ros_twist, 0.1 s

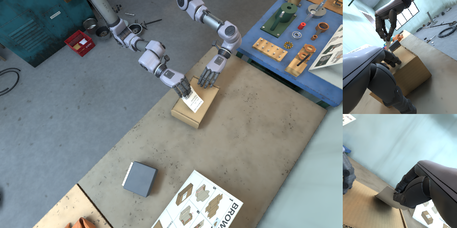R 628 -209 153, 65 7 -75, 75 8 66, 0, tips 16 40 124, 21 51 125, 5 51 125, -11 49 120, -28 48 109. L 623 -46 63, 4 -40 -91, -7 91 -41, 96, tips 15 12 123, 26 -102 125, 5 -107 125, -16 -106 122, -40 -102 103. Base. Camera 843 -496 802, -28 22 -93, 72 69 -5

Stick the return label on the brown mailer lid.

right_twist: {linear: {x: 0.005, y: -0.004, z: 0.019}, angular: {x: -0.03, y: -0.08, z: 0.00}}
right_gripper: {position: 0.000}
right_thumb: {thumb_x: 0.000, thumb_y: 0.000, thumb_z: 0.000}
right_index: {index_x: 0.000, index_y: 0.000, index_z: 0.000}
right_middle: {middle_x: 0.000, middle_y: 0.000, middle_z: 0.000}
right_ring: {ring_x: 0.000, ring_y: 0.000, ring_z: 0.000}
right_little: {little_x: 0.000, little_y: 0.000, little_z: 0.000}
left_twist: {linear: {x: 0.000, y: 0.000, z: 0.000}, angular: {x: 0.00, y: 0.00, z: 0.00}}
left_gripper: {position: 0.087}
left_thumb: {thumb_x: 0.000, thumb_y: 0.000, thumb_z: 0.000}
left_index: {index_x: 0.000, index_y: 0.000, index_z: 0.000}
left_middle: {middle_x: 0.000, middle_y: 0.000, middle_z: 0.000}
left_ring: {ring_x: 0.000, ring_y: 0.000, ring_z: 0.000}
left_little: {little_x: 0.000, little_y: 0.000, little_z: 0.000}
cmd_vel: {linear: {x: 0.000, y: 0.000}, angular: {z: 0.00}}
